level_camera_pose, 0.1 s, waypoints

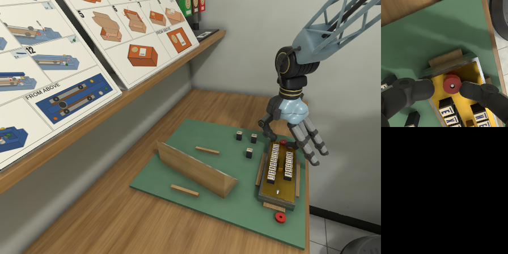R 270 458 548, 0 100 0, 66 0 -75, 31, tips 0 -25 158, 30 124 157, 0 29 161, -30 123 159. Camera 511, -4 56 83, 100 8 0
R568614387500600500566500425031t500500500i500500500m500500500r500500500

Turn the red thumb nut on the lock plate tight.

R565615385500600501566500425024i500499501m500492497r500502498
